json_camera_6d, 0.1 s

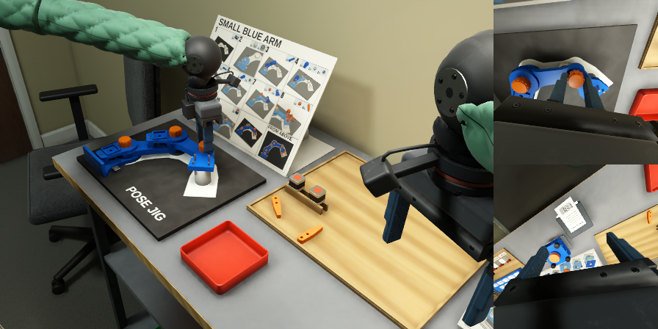R 193 109 477, -1 82 58, -42 -53 74, 110. L -97 -52 1063, -1 82 58, 42 53 -74, 31. Base. Camera 663, 1 -81 -58
{"right": {"position": [0.193, 0.109, 0.477], "rotation": [-0.909, 0.236, -0.343, -0.416, -0.528, 0.740], "gripper": 0.110}, "left": {"position": [-0.097, -0.052, 1.063], "rotation": [0.907, -0.236, 0.349, 0.421, 0.526, -0.739], "gripper": 0.031}, "base": [0.000, 0.000, 0.000]}

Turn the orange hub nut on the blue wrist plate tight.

{"right": {"position": [0.193, 0.109, 0.477], "rotation": [-0.909, 0.236, -0.343, -0.416, -0.528, 0.740], "gripper": 0.110}, "left": {"position": [-0.097, -0.053, 1.062], "rotation": [0.982, -0.100, 0.161, 0.189, 0.568, -0.801], "gripper": 0.000}, "base": [0.000, 0.000, 0.000]}
